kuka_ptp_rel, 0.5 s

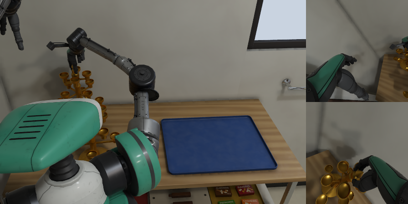R joints 128 36 -101 63 85 -74 37, 696 -252 299, 0 0 -100, 99 -17 0, 20, tips 14 32 123, 24 67 125, 6 67 125, -10 40 61, -21 39 55. L joints 156 -3 -81 41 83 -113 54, 478 -5 587, 11 3 -99, -95 -28 -12, 96, tips 15 12 123, 21 -106 124, 4 -106 125, -13 -107 122, -28 -104 102. Torso joints 187. Base. Camera -484 89 967, 68 -44 -58, -54 -84 1

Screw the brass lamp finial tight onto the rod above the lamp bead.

R: PTP_REL {A1 0.16, A2 -13.52, A3 -5.23, A4 -13.42, A5 -5.27, A6 -16.25, A7 30.90}
R: GRIP(5.7)
R: SET_thumb({thumb_x -1.3, thumb_y -11.5, thumb_z 3.8})
R: SET_index({index_x 1.3, index_y 4.8, index_z 1.6})
R: SET_middle({middle_x 0.2, middle_y 7.2, middle_z 2.8})
R: SET_ring({ring_x 0.4, ring_y -0.1, ring_z -0.1})
R: SET_little({little_x -1.3, little_y 0.6, little_z 0.3})
L: PTP_REL {A1 0.28, A2 -0.54, A3 -0.01, A4 -0.71, A5 -0.04, A6 -0.08, A7 -0.24}
